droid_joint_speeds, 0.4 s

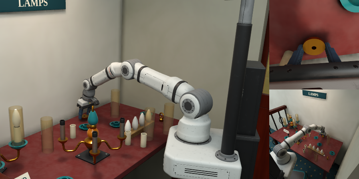R joints 34 74 47 1 44 -5, 718 -436 22, 22 -13 -97, 50 87 0, 53. Torso joints 516. Camera 92 1384 809, 16 -94 -30, -98 -18 4

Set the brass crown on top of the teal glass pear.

[-0.10, -0.58, 0.79, -0.01, -0.22, 0.04, 0.56, 0.000]
